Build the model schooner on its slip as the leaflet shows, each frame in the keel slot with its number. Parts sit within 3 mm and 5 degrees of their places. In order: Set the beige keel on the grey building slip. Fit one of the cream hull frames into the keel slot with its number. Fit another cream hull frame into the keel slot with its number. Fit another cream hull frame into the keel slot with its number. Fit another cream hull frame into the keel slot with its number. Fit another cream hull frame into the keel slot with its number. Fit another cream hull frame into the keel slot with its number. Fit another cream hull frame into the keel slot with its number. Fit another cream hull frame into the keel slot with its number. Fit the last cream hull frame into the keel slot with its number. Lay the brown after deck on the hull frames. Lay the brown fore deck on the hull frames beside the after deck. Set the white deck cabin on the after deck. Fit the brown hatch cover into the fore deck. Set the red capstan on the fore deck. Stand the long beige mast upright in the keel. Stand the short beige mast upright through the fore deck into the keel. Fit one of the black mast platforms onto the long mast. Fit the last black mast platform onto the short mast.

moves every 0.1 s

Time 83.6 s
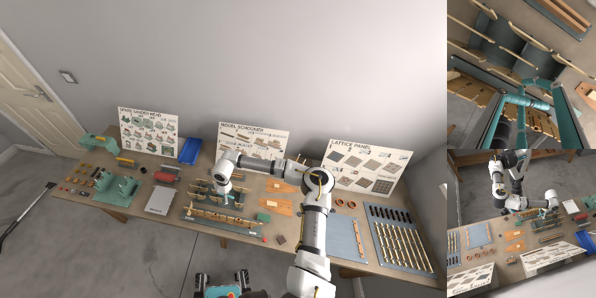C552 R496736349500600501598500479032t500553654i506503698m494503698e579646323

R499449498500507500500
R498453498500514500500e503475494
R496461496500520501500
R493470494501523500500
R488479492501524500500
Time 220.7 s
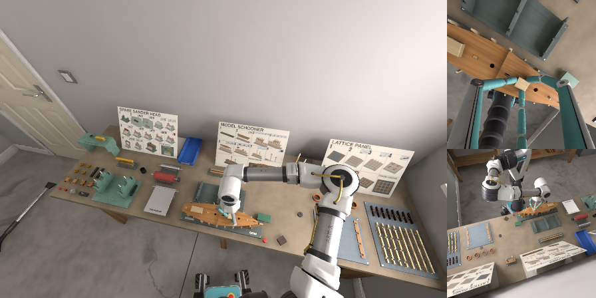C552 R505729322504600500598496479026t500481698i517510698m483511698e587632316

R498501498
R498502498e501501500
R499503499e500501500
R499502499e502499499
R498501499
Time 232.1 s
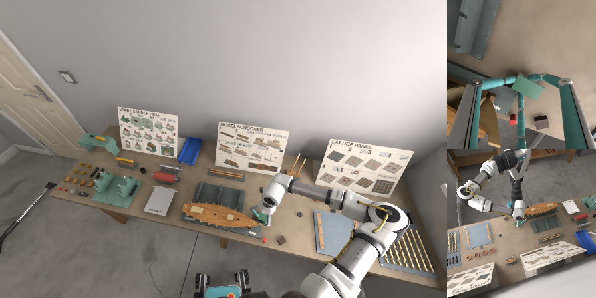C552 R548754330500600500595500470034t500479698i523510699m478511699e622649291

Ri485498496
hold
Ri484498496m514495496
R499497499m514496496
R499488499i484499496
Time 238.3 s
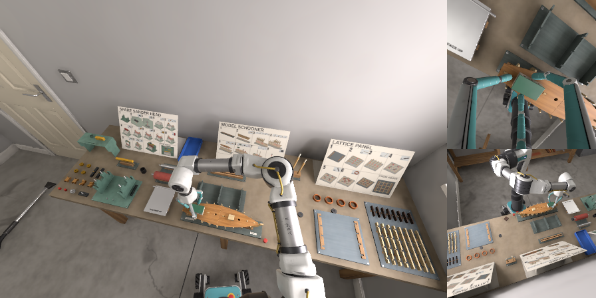C552 R459729333504600500598496480055t500467699i530517699m470517699e542633325

R502487498500499500500t500500501i498499500m502499500
R506466497t500507499i492496499m508496499
R519456493500497500500t500504500i497499500m503498500
R538464488500494500500t500503500i497499500m503498500
R554481483499492500500t500499501i502501501m498501501e556487492
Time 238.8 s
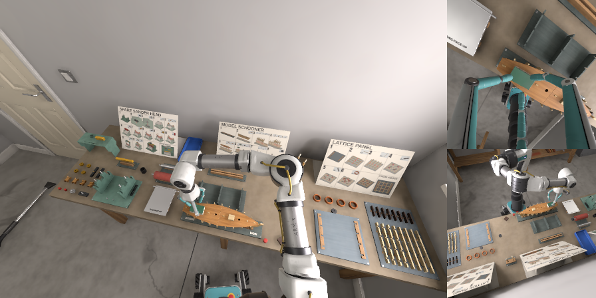C552 R465718331503600500598497483046t500470699i526515699m474515699e550628324

R564496481499490500500
R567504479499490500500
R568508479500490500500
R568508479500490500500
R567508479500490500500e567509476
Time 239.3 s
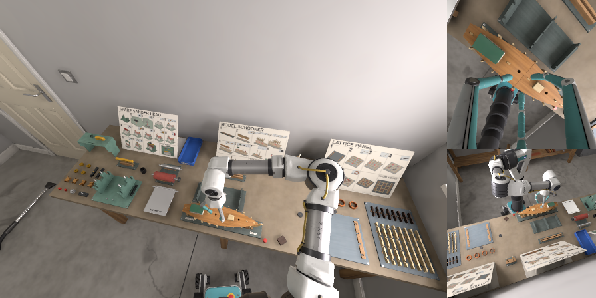C552 R493719323502600501600498497048t500470700i527515699m473515700e578627318

R567508478499489499500e567508471
R567509478499489499500
R567509479499489500500
R567509479499490500500
R567509479500490500500e567522446
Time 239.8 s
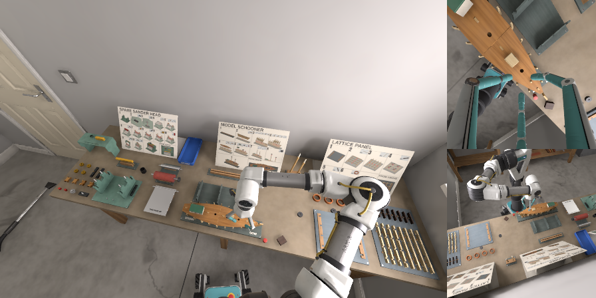C552 R521723315501600501599499513048t500470700i527515699m473515700e606633303

R567508478500490499500e565523439
R567508478500490499500e561527432
R567508479500490499500e558532424
R567509479499490500500e550536418
R566511479499489500500
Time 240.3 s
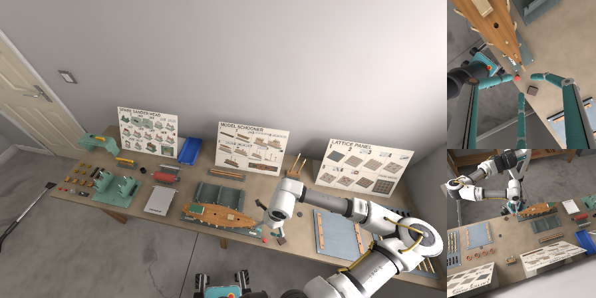C552 R550727307500600501596499527048t500470700i527515699m473515700e631645275

R559518481500489500500
R549529484500489499500
R535539488500489499500
R520545493500490499500
R509539496500493499500
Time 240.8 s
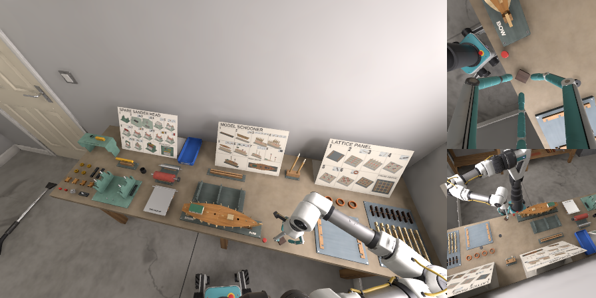C552 R569740302499600501591500542048t500470700i527515699m473515700e640659250

R503524498
hold
hold
hold
hold
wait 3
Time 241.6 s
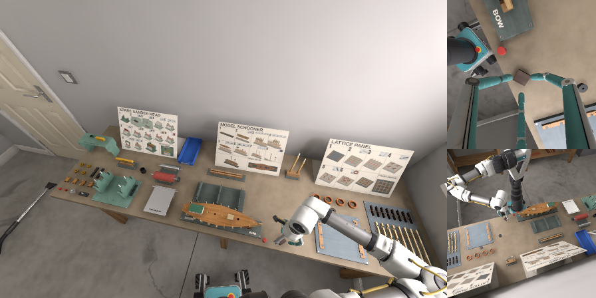C552 R570746301500600501589499545048t500470700i527515699m473515700e640660249

R498510500
R498521500
R499527500
R499523500
R499514499
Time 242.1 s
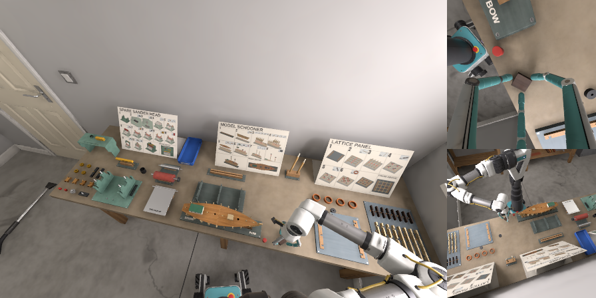C552 R570754301500600500589499545048t500470700i527515699m473515700e640660252

hold
R499501499
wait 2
Rt500505500i495497500m505497500
Ri491495500m509495500
Rt500505500i496498500m505498500
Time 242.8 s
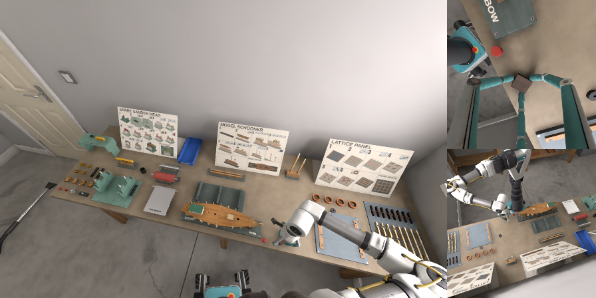C552 R570755302500600501589499545039t500474700i522513699m478513700e640660252

Rt500505500m501500500
Rt500502499i497499499m503499499
Rt500505498i491495497m509495497
Rt500508497i486492496m514492496
Rt500509498i485492496m515492496
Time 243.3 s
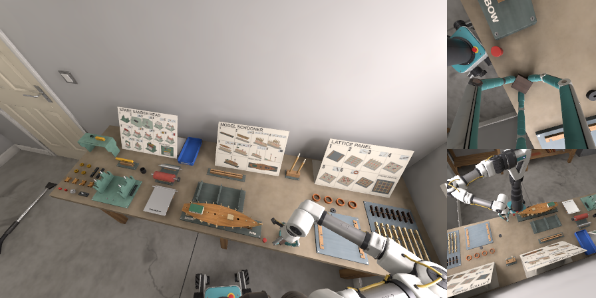C552 R570755302500600501589499545033t500478698i521511699m479511699e640660252

Rm515493496
Rt500504499i484496496m516495496
Rm516496495
hold
Ri484497496m517496495
Rm516497495
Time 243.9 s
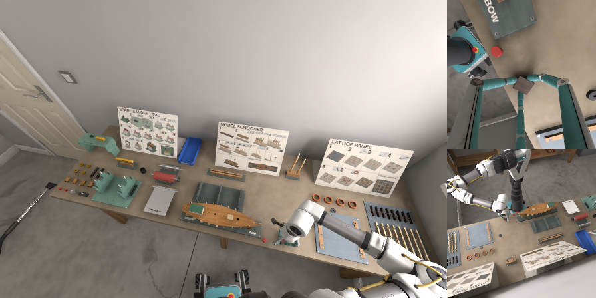C552 R570755302500600501589499545029t500482698i521509699m480509699e640660252

R499497499
R499488499
R499475499i483498496m516497496
R499457499t500502500
R497444499
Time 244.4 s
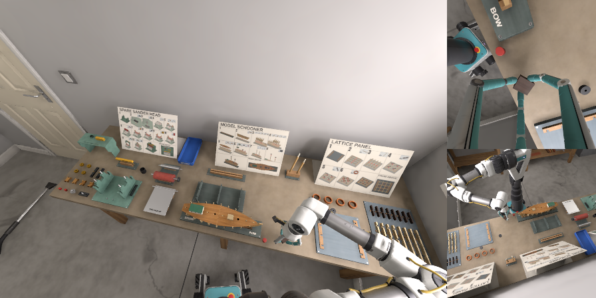C552 R570746302500600501589499545029t500482698i520510699m480510699e640660250

R488438502500503500500m517498495
R476442506500506500500
R460456512500511499500t500501499
R447471517499514499500i483497495e478467568
R438484519499517499500e468465578
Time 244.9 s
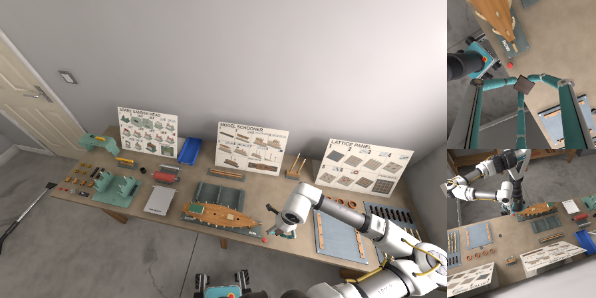C552 R556727306501600501594499533029t500482697i520510699m480510699e636652264

R435491520500518499500m517498495e460466577
R434493520500518499500t500500501i483498495
R434494520501518500500
R433494520501518500500
R433494519501518500500t500505498i486493496m514493496
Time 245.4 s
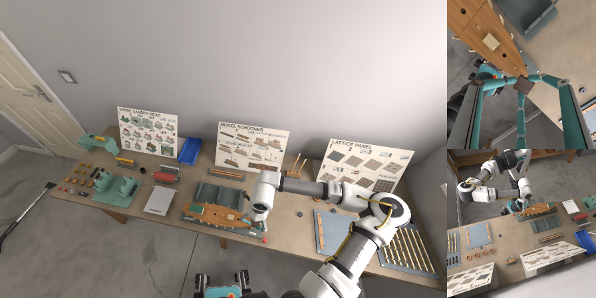C552 R530724314503600500600497507029t500482698i520510699m480510699e616638296

R434495519500518500500e440486549
R436496519500518500500e441488542
R444504517501518500500t500504499i485495496m515495496e448494534
R455512513501517500500i485496496e458501526
R473512507
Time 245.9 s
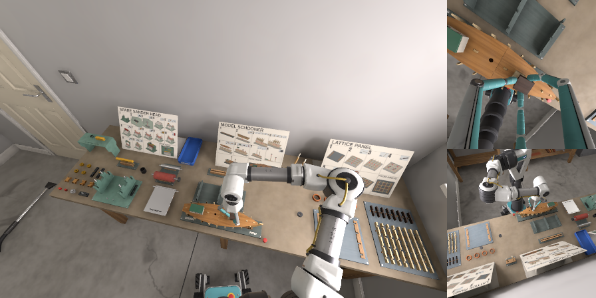C552 R507726322504600499598496482028t500482698i520509699m480509699e591634315

R487507503501506501500
hold
Rm516496496
hold
hold
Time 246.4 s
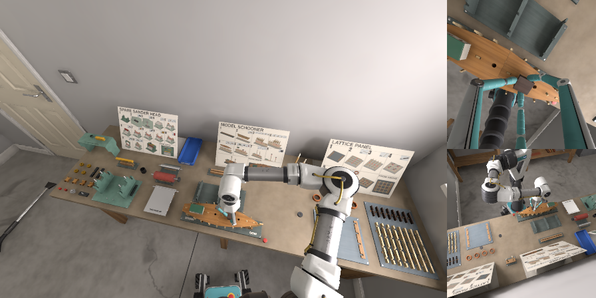C552 R505727323503600500598497479028t500482698i521509699m480509699e589635316

hold
Rt500503499m516496495
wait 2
R498501499i484497496
R497502500499501500500
R497504500
R498505500
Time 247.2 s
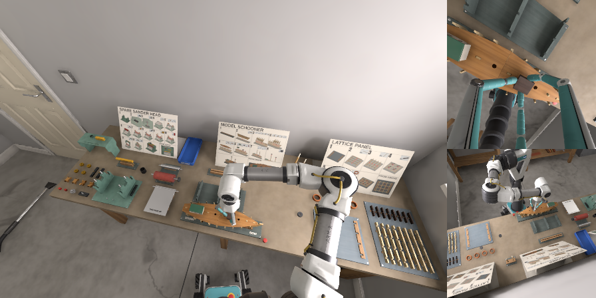C552 R505728323503600499597497478029t500482698i520510699m480509699e588635316

R499506499i484496495
R499506499
hold
hold
hold
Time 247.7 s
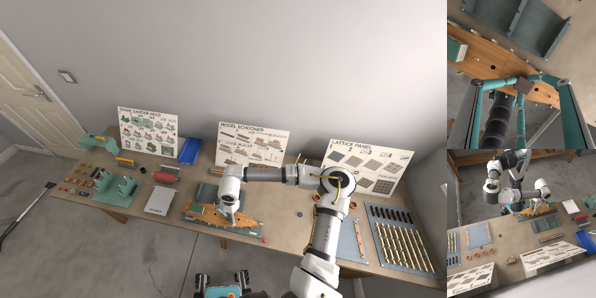C552 R504730323503600499597497478028t500482698i520509699m480509699e588637317

hold
Ri484497495
hold
Rt500502499
hold
Rm517497495
hold
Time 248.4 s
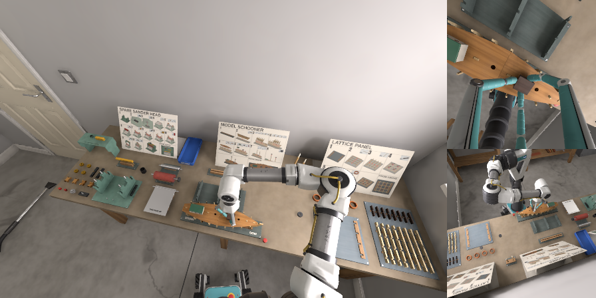C552 R504730323503600499597497478029t500482697i520510699m480509699e588637317

Rt500502500
hold
hold
R499501499
R499502499
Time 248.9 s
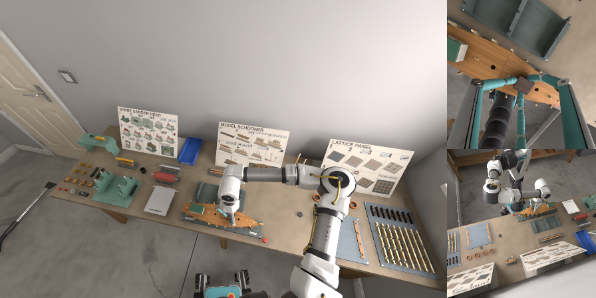C552 R504731323503600499597497478029t500482698i520510699m480510699e588637317

R499502499
hold
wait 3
R499498499t500501500i489498497m511498497
Ri497500500m503499500
Rt500499500i501500500m499500500
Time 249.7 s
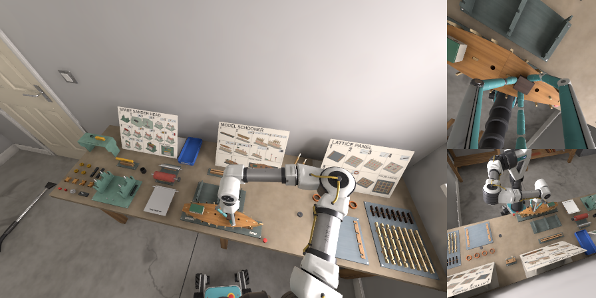C552 R504731323503600499597497478030t500482698i521510699m479510699e588637317

R499498499t500498500i501501500m499501500
Rt500497500i501501500m499501500
R499496499t500497500i502501500m498501500
R499487499t500492501i505504500m495504500
R499478499t500491501i505505500m495505500
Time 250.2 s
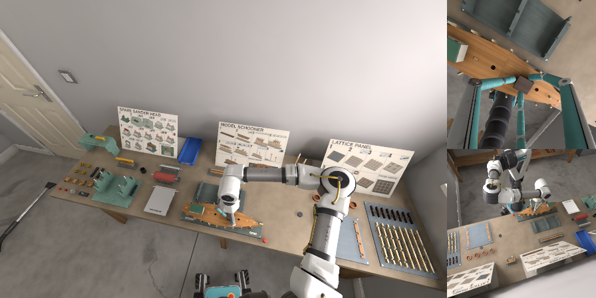C552 R504730323503600499597497478039t500476698i525512699m475512700e588637317

R499479499t500493501
Rt500496501
R499495499499500499500
R499498499
hold
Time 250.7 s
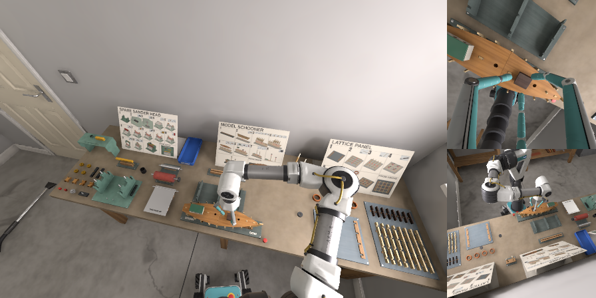C552 R504725323504600498597496478051t500468700i528516699m472515700e588634316

R499499499500500500500
hold
hold
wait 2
R514493491500498500500t500506500i496498500m505498500
R530488483500497500500e534496479
